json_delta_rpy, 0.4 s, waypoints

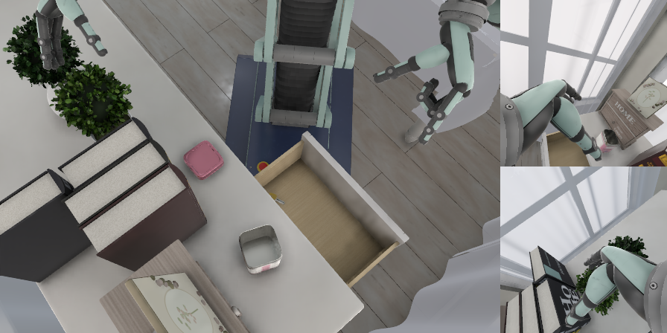R 431 -410 519, 74 28 -61, 4 -93 -38, 96, tips 15 -12 123, 21 106 124, 4 106 125, -13 107 122. L 494 137 551, 44 -66 -60, -82 -57 3, 72, tips 15 12 123, 16 -105 124, 6 -44 75, -10 -41 66. Camera 826 -50 1113, -35 -6 -94, -11 99 -2

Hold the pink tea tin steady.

{"right": {"position": {"x": 34.0, "y": 75.1, "z": 47.9}, "rotation": {"roll": -9.8, "pitch": -1.2, "yaw": 24.9}}, "left": {"position": {"x": 0.2, "y": 0.1, "z": -0.6}, "thumb": {"thumb_x": -0.1, "thumb_y": -0.4, "thumb_z": 0.1}, "index": {"index_x": 0.2, "index_y": -0.2, "index_z": 0.4}, "middle": {"middle_x": 0.0, "middle_y": 0.0, "middle_z": -0.1}, "ring": {"ring_x": 0.0, "ring_y": 0.0, "ring_z": -0.1}}}
